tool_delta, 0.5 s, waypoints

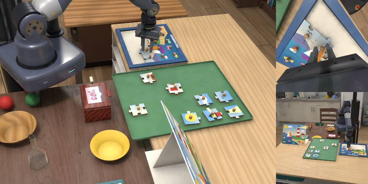R 77 982 1426, 0 100 0, -96 0 28, 30. Base. Camera 1011, 2 66 75, 100 -3 0

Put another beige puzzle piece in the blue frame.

R521496464 B500500500
